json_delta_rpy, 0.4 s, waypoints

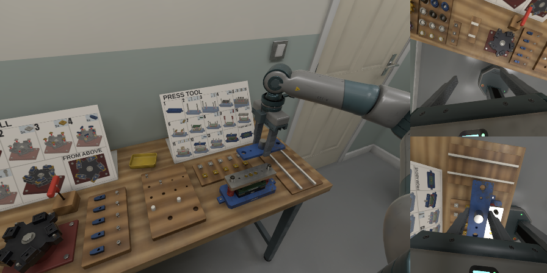R 540 -435 966, 0 0 -100, -100 4 0, 56. L 391 401 1126, -1 0 -100, 41 -91 0, 128. Base. Camera 135 -35 1421, 73 -31 -61, -39 -92 0

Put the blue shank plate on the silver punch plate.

{"right": {"position": {"x": -53.9, "y": 70.6, "z": 7.9}, "rotation": {"roll": 0.4, "pitch": 0.2, "yaw": 0.8}, "grip": 0.36}, "left": {"position": {"x": -0.2, "y": 0.6, "z": -0.3}, "rotation": {"roll": 0.0, "pitch": -0.1, "yaw": 0.0}}, "base": {"forward": 0.0, "left": -0.1, "turn_left": 0.0}}
